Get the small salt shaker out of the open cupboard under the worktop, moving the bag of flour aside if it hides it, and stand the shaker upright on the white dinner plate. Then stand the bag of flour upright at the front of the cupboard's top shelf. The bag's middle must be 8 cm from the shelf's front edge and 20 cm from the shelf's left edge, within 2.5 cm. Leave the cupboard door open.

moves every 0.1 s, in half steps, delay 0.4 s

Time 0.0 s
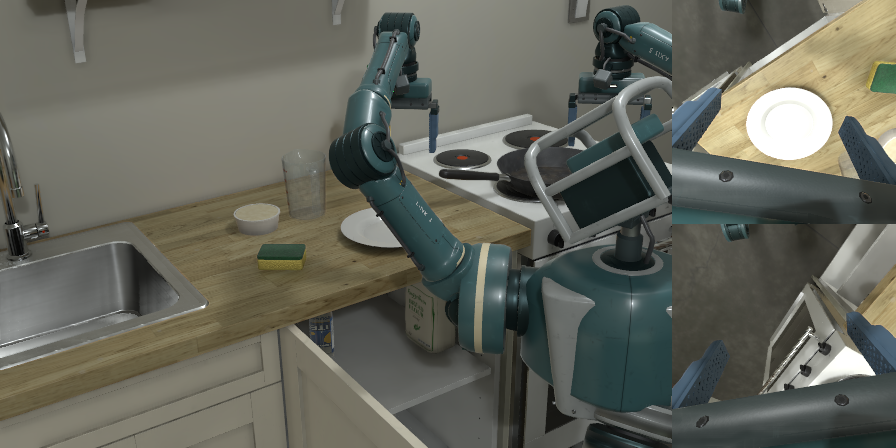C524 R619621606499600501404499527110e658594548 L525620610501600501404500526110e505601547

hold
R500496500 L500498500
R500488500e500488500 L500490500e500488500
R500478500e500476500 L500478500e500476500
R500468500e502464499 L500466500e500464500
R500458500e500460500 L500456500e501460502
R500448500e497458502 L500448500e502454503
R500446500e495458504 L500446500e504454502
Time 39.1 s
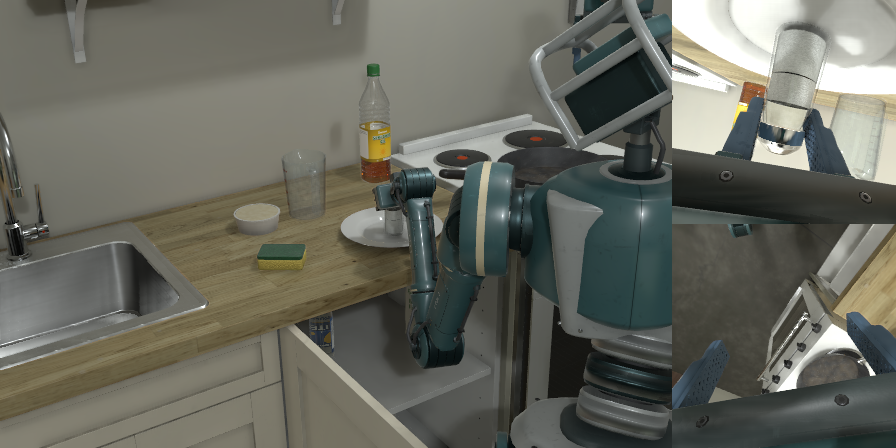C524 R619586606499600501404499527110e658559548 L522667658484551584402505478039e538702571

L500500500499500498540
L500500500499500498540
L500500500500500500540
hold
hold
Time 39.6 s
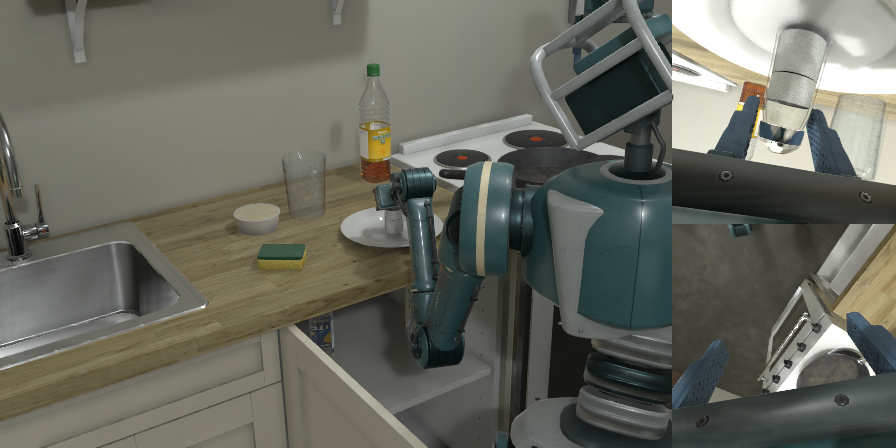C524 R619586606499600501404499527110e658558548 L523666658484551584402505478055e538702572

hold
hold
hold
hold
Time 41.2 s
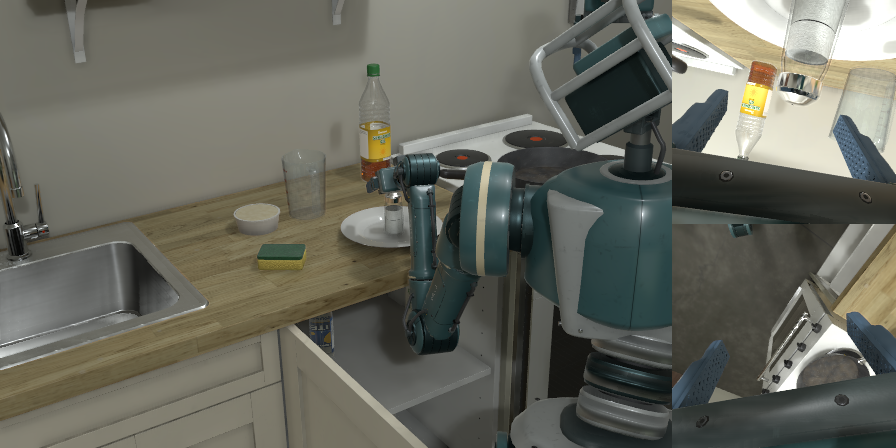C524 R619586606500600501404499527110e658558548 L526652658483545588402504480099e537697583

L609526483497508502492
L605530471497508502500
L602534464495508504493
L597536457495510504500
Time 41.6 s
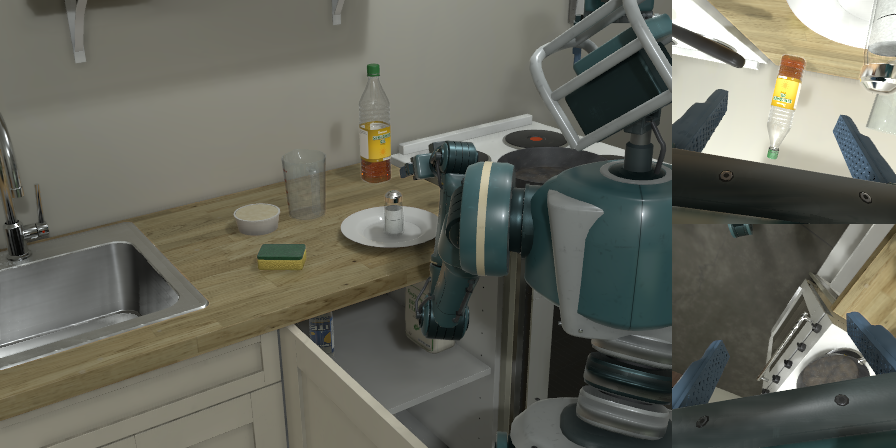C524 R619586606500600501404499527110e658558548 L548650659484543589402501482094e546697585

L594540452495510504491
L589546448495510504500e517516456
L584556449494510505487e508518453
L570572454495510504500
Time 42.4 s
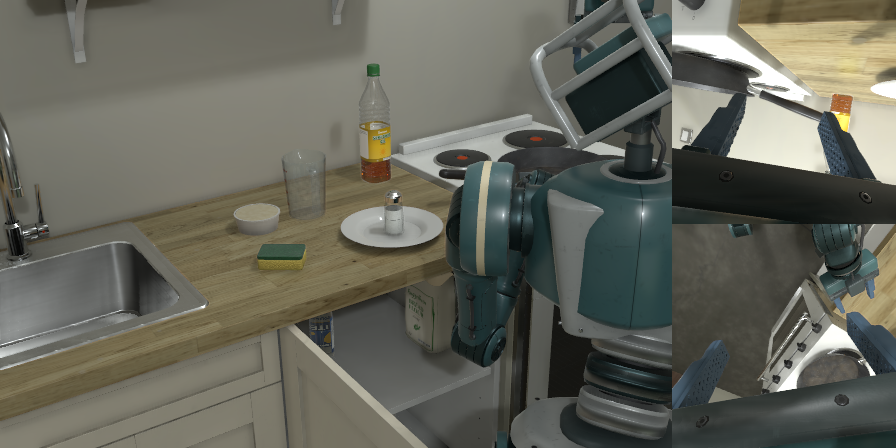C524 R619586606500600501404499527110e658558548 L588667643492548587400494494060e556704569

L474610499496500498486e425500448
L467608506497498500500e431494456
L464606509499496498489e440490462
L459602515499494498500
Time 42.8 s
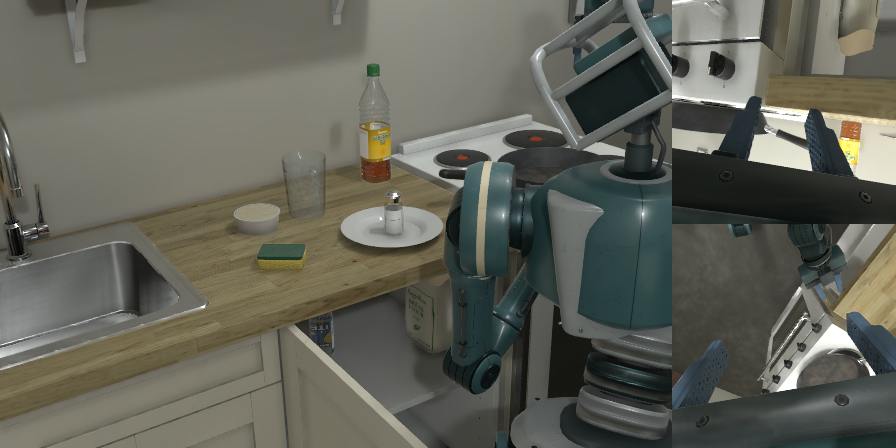C524 R619586606499600501404499527110e658559548 L593689637494550586400492498034e546707554

L457600519500494497494
L454600526502492496500
L452598530505488496500
L451592538506484498500e498500504
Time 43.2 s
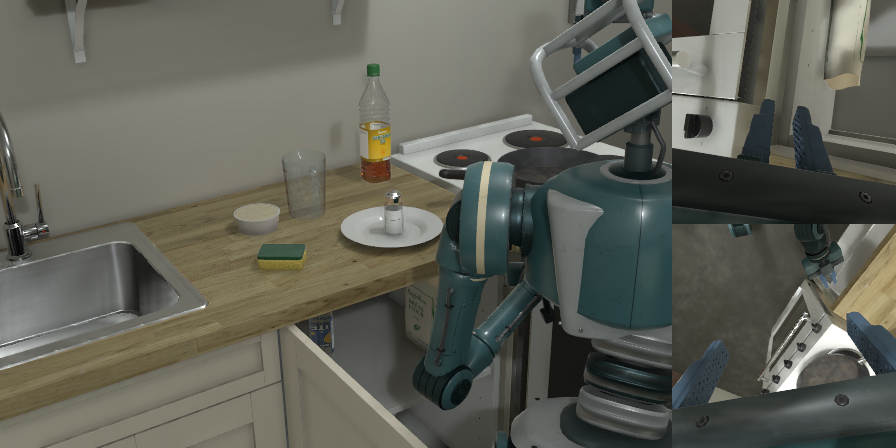C524 R619586606499600501404499527110e658558548 L586711638493552585400494496014e533705546

L450586543508484497493e506502515
L449582552508484497500e512504523
L448578555509484499500e519506533
L452570560509486499500
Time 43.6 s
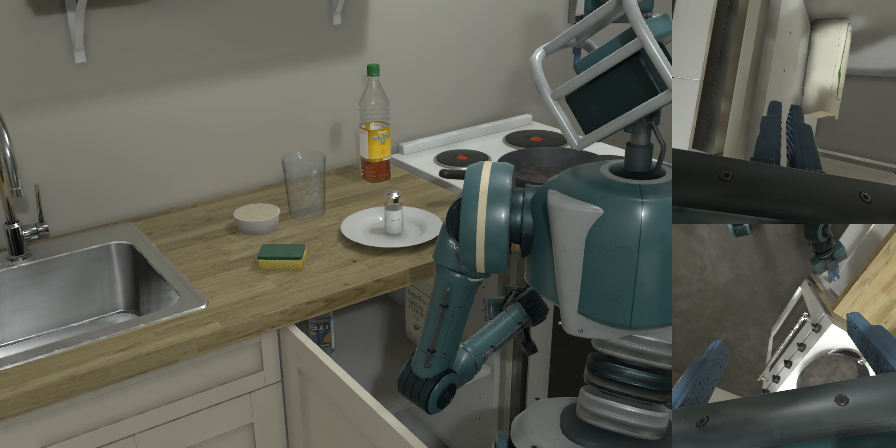C524 R619586606499600501404499527110e658558548 L576732644488550586401496488007e530704544

L454564563509488499500
L458558562508492501500
L460552558507494503500
L470538547506494501500
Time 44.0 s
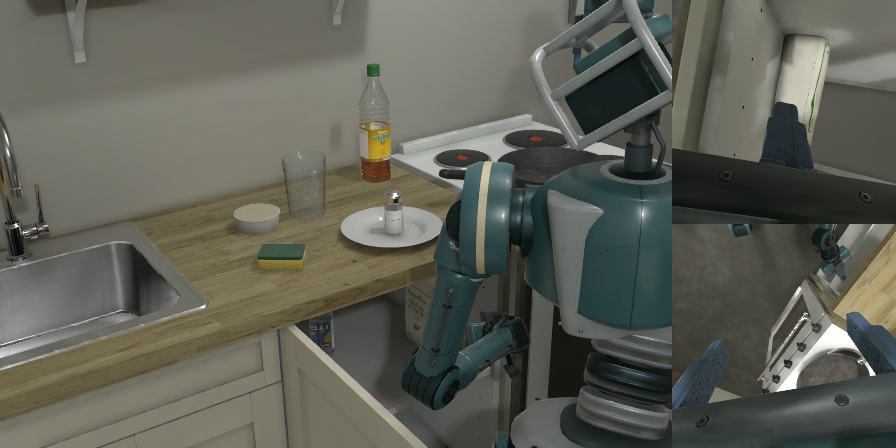C524 R619586606499600501404499527110e658558548 L566747653479545587403498477000e532705548

L479526532
L492514516502498499500
L496504505
hold
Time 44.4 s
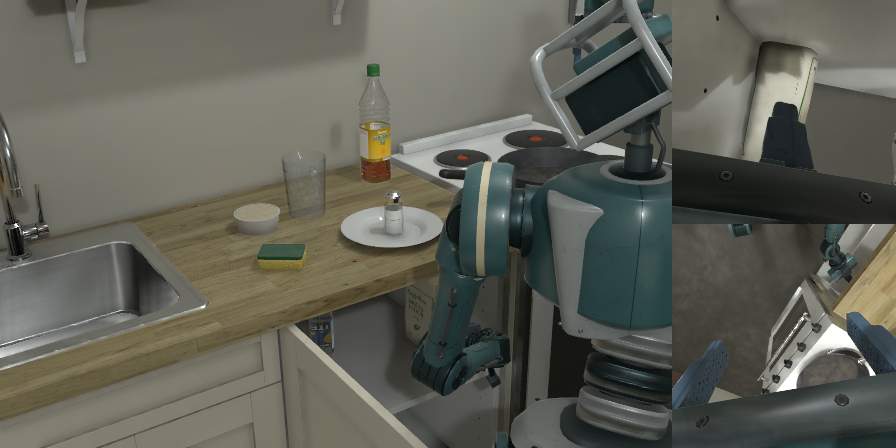C524 R619586606499600501404499527110e658559548 L557759666473539588404499471000e537705559

hold
L494508516494500499500
L489516533488500497500
L483520542485500496500
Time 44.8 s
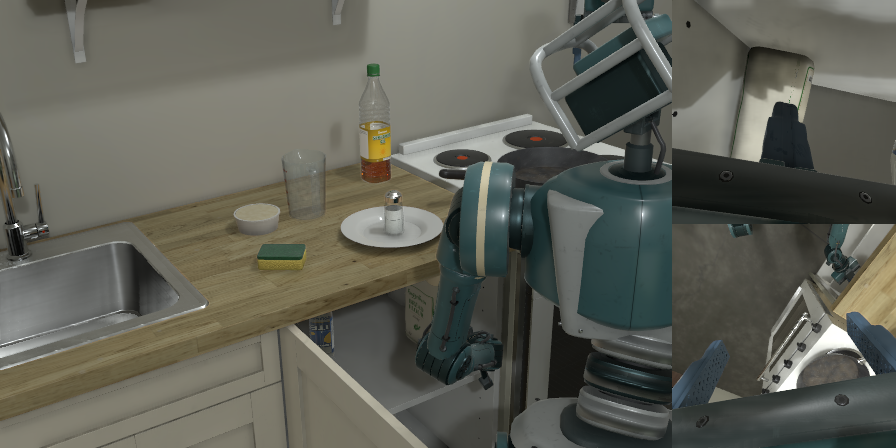C524 R619586606499600501404499527110e658559548 L554762671471537588405500469000e539704564

L479520540485502496500
L475512530489502498500
L473506517
L471504508497502500500
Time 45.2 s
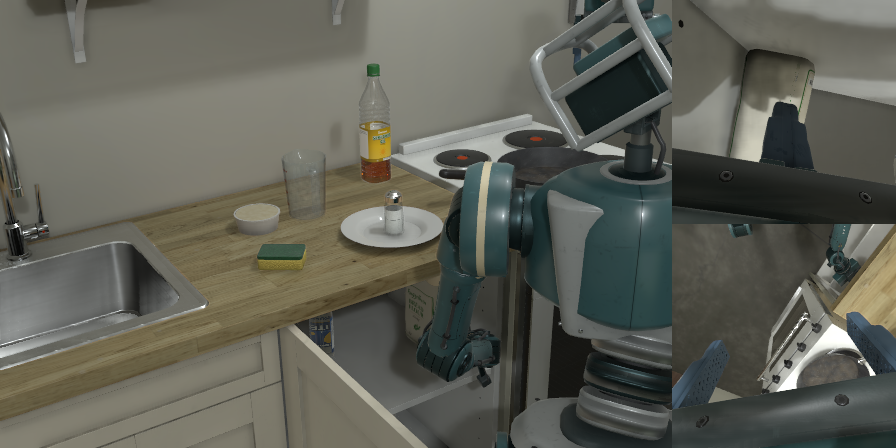C524 R619586606499600501404499527110e658559548 L553764675472543586405500469000e541703570

L471502508
L473500507500502500500
L475500506500502500500
L472502505500502500500
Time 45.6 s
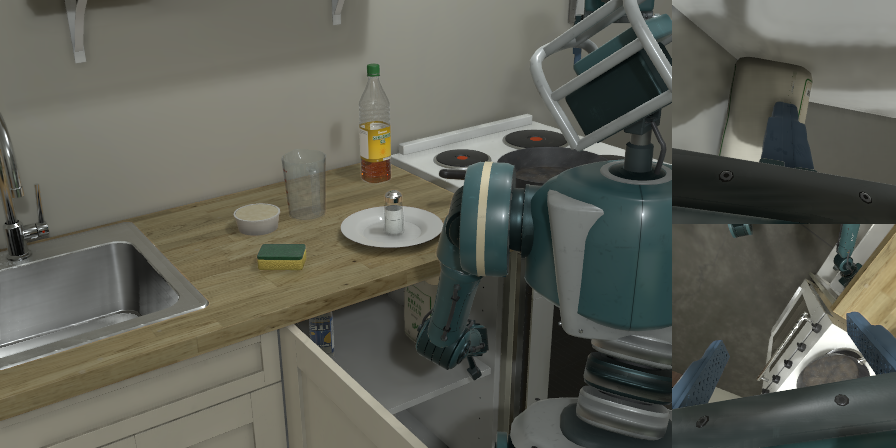C524 R619586606499600501404499527110e658559548 L548766680473548583405500470000e539702573

L475502506500502500500
L485500503
hold
hold
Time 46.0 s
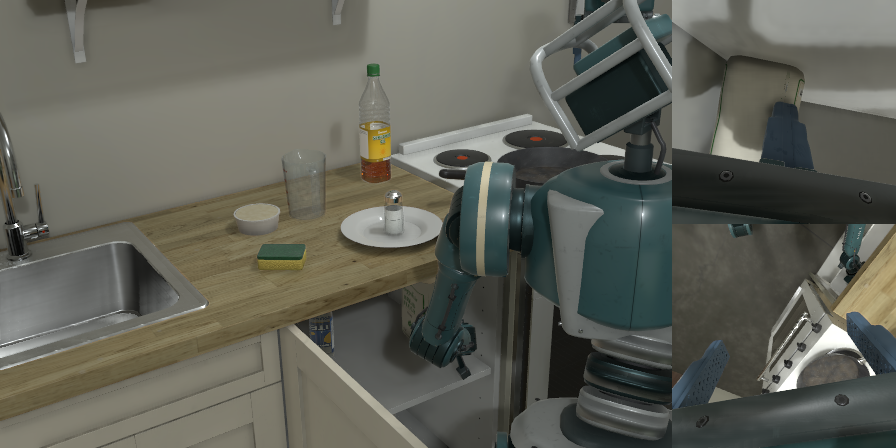C524 R619586606499600501404499527110e658559548 L542766681475549584404500471000e536701574

hold
L506494484503500500522
L512484472506500501540
L516472474510500503540
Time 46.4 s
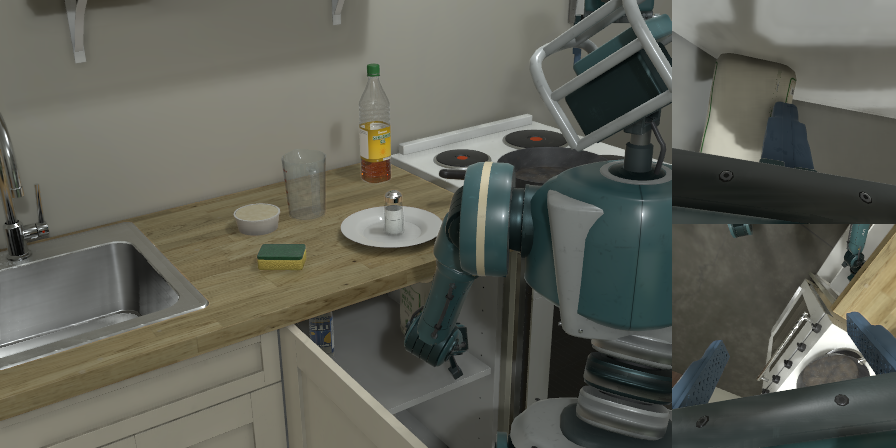C524 R619586606499600501404499527110e658559548 L540766682475549584404500472000e535701574

L517458490515500504540
L517454503519498506540
L515454511519498506540
L514452517519498506540
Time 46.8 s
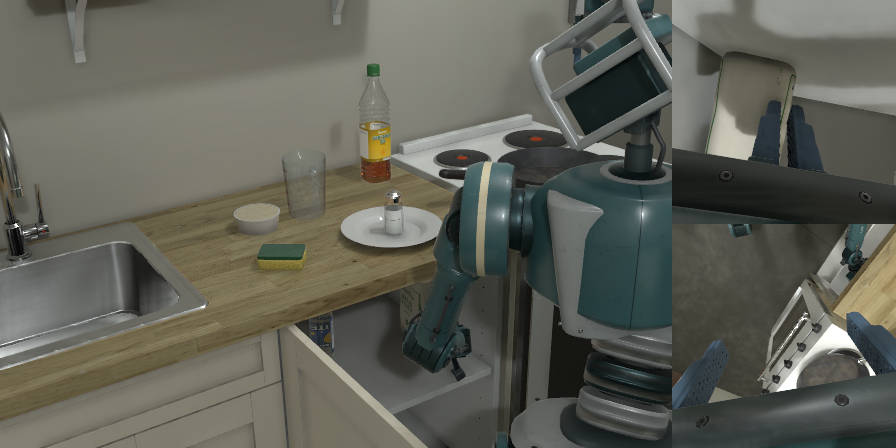C524 R619586606499600501404499527110e658559548 L542763678475545586404500472018e533702569

L514452517521498505540e503496510
L512460513518498504540
L510470510512498503539
L506484505
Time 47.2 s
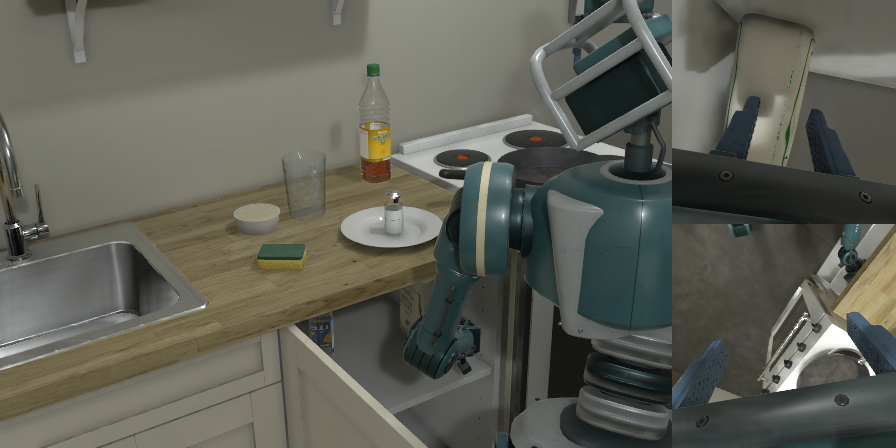C524 R619586606499600501404499527110e658559548 L545754679472532590404499471054e534703567

L504494502503500500500
hold
hold
L494500516
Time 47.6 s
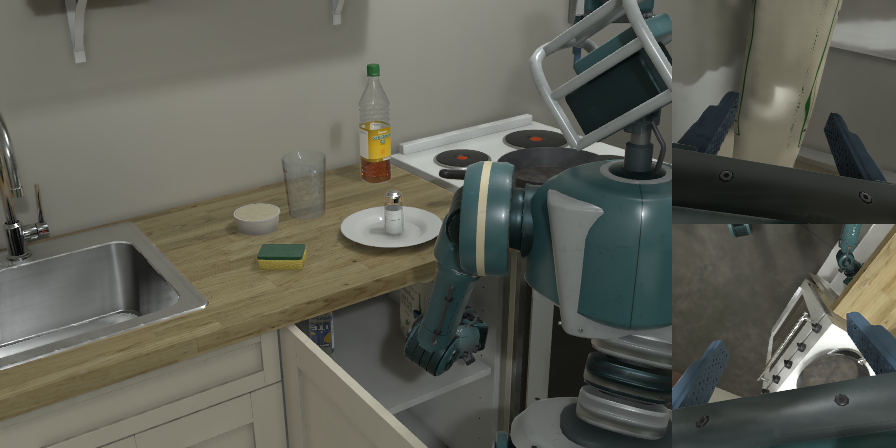C524 R619586606500600501404499527110e658558548 L547747682470523593405500469090e535702569

L489500533
L486500542
L488502541
L488500541
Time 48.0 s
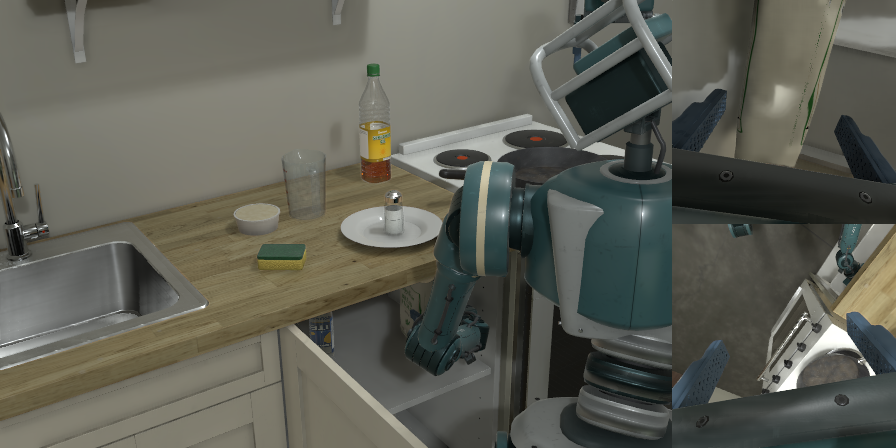C524 R619586606499600501404499527110e658558548 L547747682470523593405500470102e535702569

L486500539
L487500534
L488502528500500500460
L489502523498500501460
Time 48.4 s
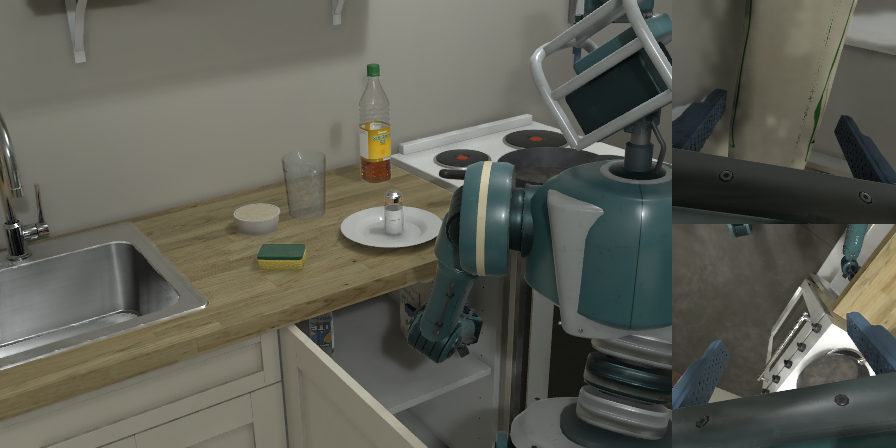C524 R619586606499600501404499527110e658558548 L544747691470522593405500469102e538699578

L488500518498500501460
L493500510500500500460
L498500504500500500490
L500500500500500500490
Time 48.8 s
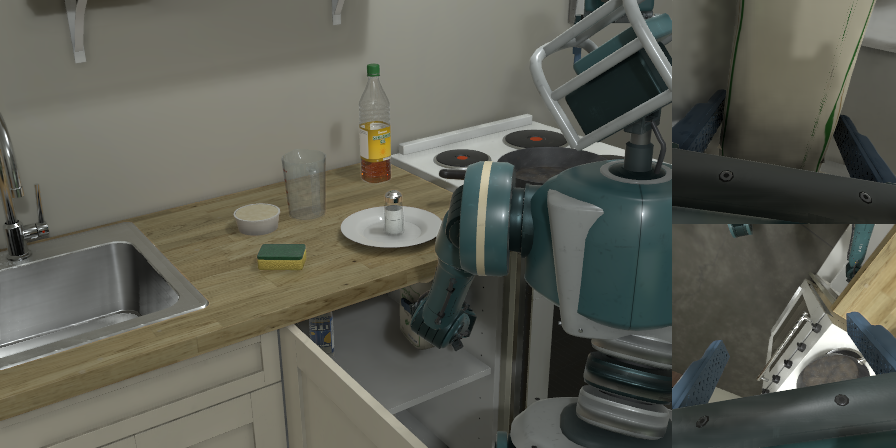C524 R619586606499600501404499527110e658558548 L542747698470522593405500470087e540696585

L500500500500500500490
L501500502500500500490
hold
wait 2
L500500500
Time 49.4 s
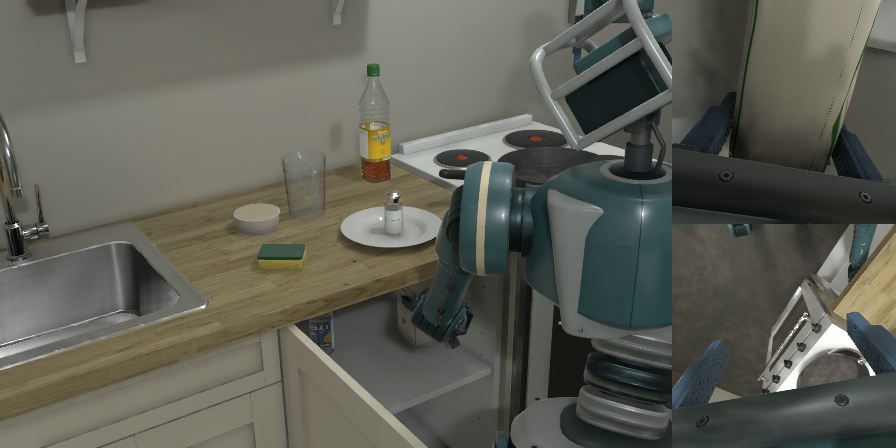C524 R619586606499600501404499527110e658558548 L541747699470523593405500469078e540696586

hold
hold
L498488497
L494474492
L489464485
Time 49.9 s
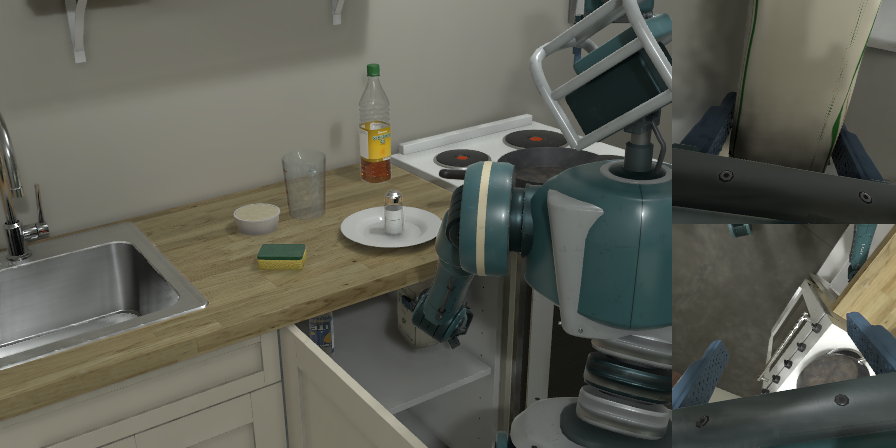C524 R619586606499600501404499527110e658558548 L541747699470523593405500469078e540696586

L487458482
L484464477
L485472479
L488482487
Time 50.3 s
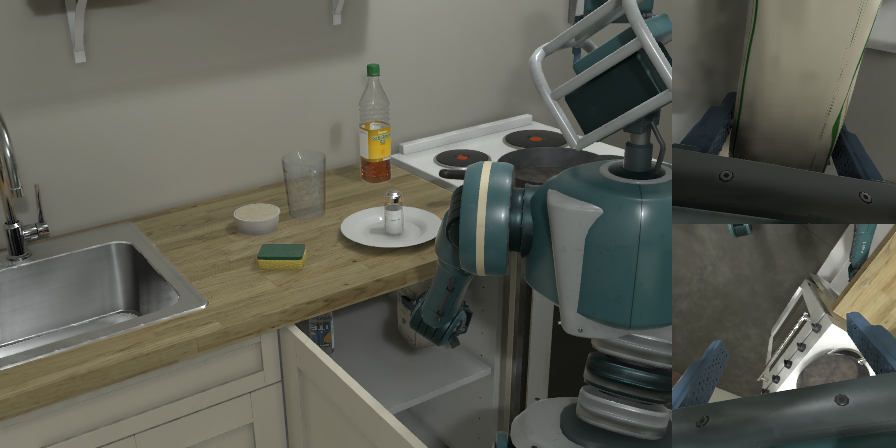C524 R619586606500600501404499527110e658558548 L540745698470525592405500470078e537697582

L499490496
hold
hold
hold
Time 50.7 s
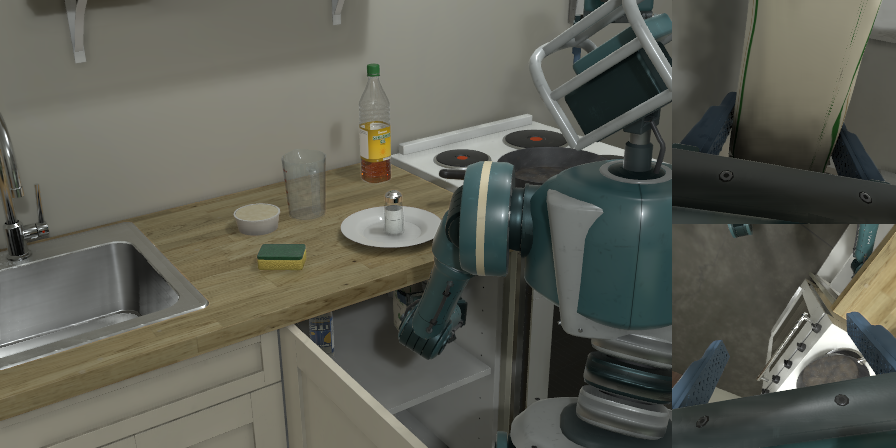C524 R619586606500600501404499527110e658558548 L537740694470524592405500469078e532699576

hold
L500492500
hold
L500492500506500501500
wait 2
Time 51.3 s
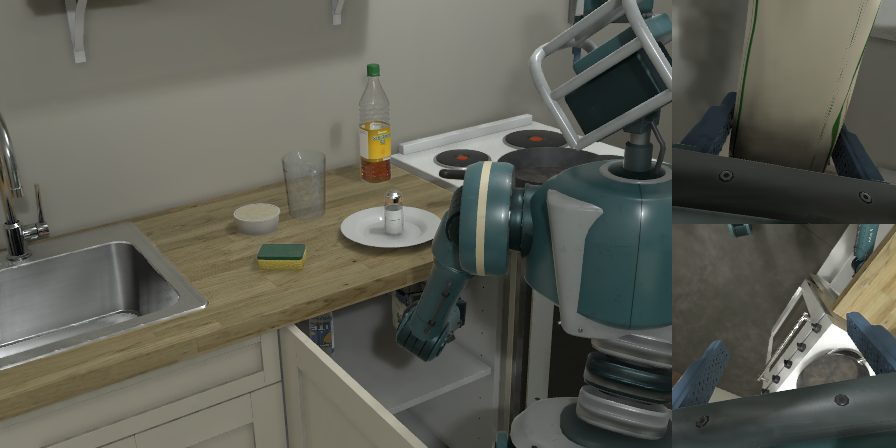C524 R619586606500600501404499527110e658558548 L537740693470524592405500470078e532699576

L487494482501494502500
L471494467501486502500
L455494448503478500500
L451492442504474499500
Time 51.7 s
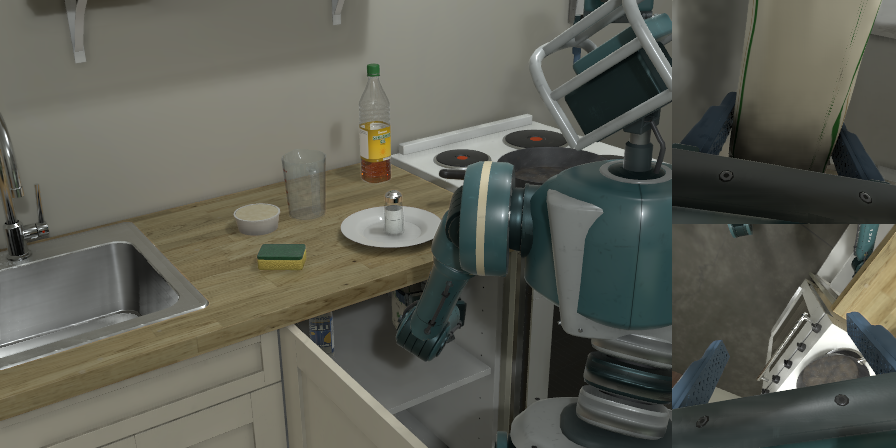C524 R619586606500600501404499527110e658558548 L537740694470523593405500470078e532699576

L446494433503472500500
L445494431503470500500
L445494427503470500500
L445494427504470502500e492506459
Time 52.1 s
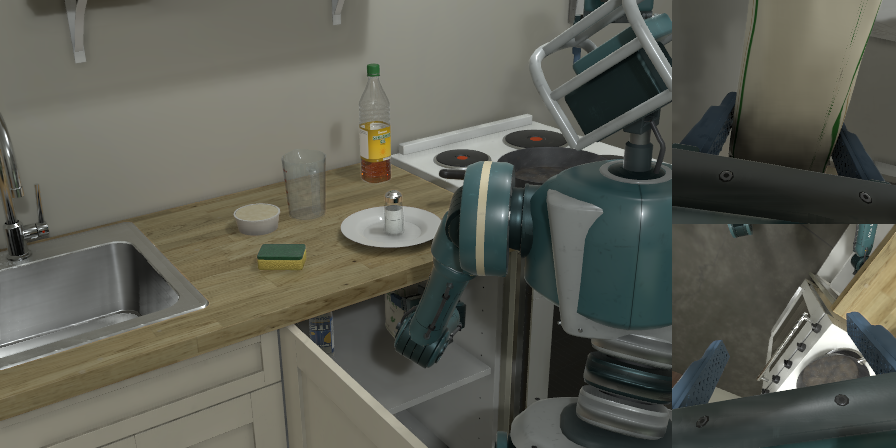C524 R619586606500600501404499527110e658558548 L530739686460523589409500459078e530701568

L445496424502468503500e494506460
L446496425504468502500
L448496424503470500500
L449496426503470500500
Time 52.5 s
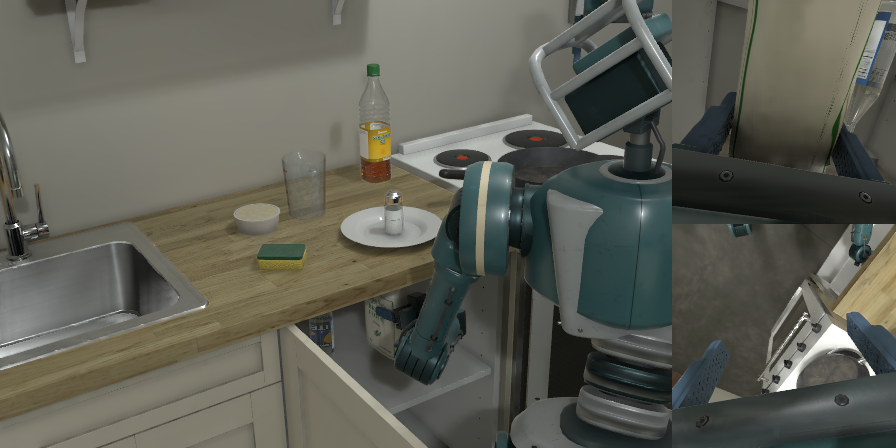C524 R619586606500600501404499527110e658558548 L521739673444524580418500443078e529703561

L453500428502470503500
L455504431502472503500
L460508438501476502500
L465510444501478502500
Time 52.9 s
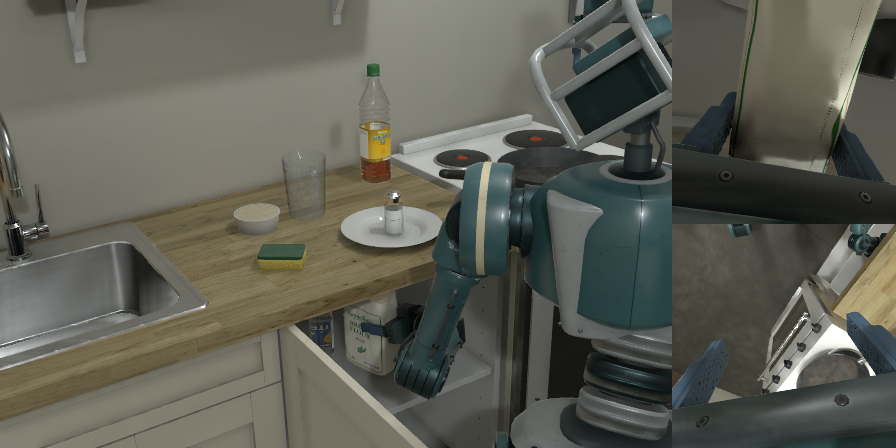C524 R619586606500600501404499527110e658559548 L508739655426524563435500424078e529704550

L474514457502482503500
L479514468502486503500
L490506483
L498498494
